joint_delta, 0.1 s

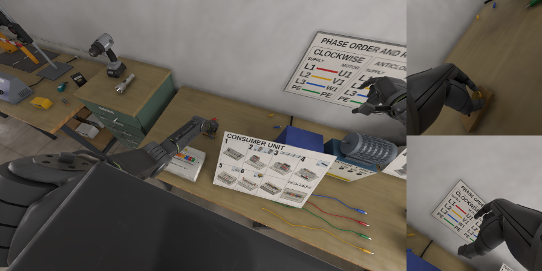R joints 73 69 -71 120 32 -57 64, 584 -275 1242, 46 0 -89, 89 0 46, 42, tips 13 2 104, 13 77 105, 5 37 63, -8 34 56, -18 33 50. L joints 27 9 -24 50 30 -36 -17, 586 152 808, 0 0 -100, -93 38 0, 7, tips 13 -23 104, 13 -50 105, 6 -37 57, -9 -34 51, -17 -33 47. Torso joints 897. Base. Head 22 58. Camera 118 25 1552, 49 20 -85, 38 -93 0

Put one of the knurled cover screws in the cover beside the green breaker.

R500500500500500500500499t500501500m500500500r500500500l500500500 L494506502530491479514493t501489497i502512496m500500497r500500498l500500498 B500500500 E499500
